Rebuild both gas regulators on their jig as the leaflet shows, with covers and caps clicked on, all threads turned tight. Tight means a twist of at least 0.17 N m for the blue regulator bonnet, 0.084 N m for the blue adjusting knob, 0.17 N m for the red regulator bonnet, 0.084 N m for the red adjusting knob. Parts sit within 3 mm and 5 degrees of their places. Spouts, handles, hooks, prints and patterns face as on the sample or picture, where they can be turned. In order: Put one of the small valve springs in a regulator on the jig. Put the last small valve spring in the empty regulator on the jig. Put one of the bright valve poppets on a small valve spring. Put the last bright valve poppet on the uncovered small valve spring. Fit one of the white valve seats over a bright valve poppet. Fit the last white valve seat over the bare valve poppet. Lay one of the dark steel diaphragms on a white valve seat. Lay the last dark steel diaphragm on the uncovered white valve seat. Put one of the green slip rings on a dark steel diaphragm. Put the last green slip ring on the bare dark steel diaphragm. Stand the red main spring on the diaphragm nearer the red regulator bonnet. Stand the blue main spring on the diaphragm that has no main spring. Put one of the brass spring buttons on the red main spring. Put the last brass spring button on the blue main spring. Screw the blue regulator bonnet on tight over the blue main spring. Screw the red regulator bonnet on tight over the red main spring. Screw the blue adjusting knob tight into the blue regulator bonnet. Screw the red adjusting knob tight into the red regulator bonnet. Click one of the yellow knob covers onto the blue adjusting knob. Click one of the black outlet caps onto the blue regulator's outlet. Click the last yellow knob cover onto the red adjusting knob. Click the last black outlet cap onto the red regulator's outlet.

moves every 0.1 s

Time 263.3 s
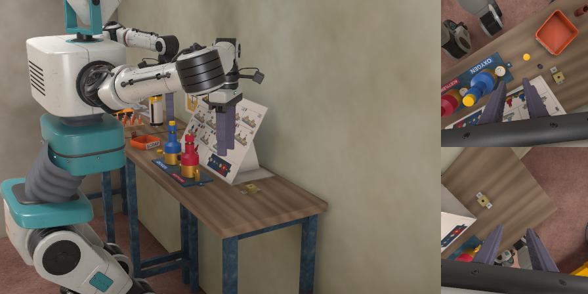C519 R505620593500600501464500407048e492552518 L457633692500600500483501599034e405562743

L477544520500471500500
L477543519500474500500
L482535514500483500500
L488525509501493500500
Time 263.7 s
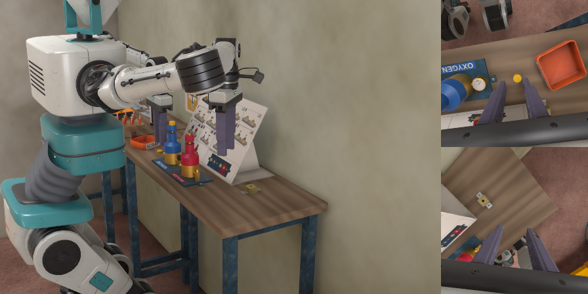C519 R505620593500600501464500407048e492551518 L449650699500600500453501588034e393571748

L494513505501498500500
hold
hold
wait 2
L500508500
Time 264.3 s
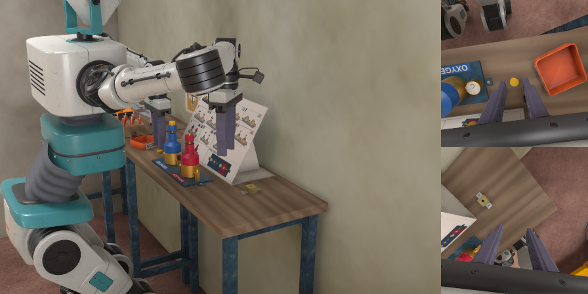C519 R505620593500600500464500407048e492551518 L448652700500600500452500588034e392572748

L500514499
L500512499
L500506500
hold
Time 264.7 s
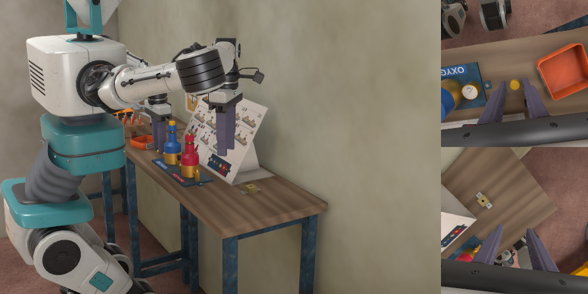C519 R505620593500600500464500407048e492551518 L448657699500600500452500588034e392574748

hold
L500500500500500500475
hold
hold
hold
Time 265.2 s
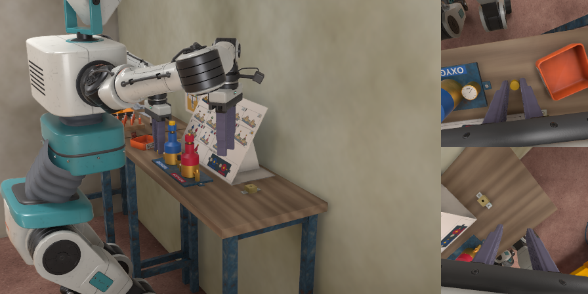C519 R505620593500600500464500407048e492551518 L448657699500600500452500588018e392574748

hold
hold
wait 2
L500489500
L501475499
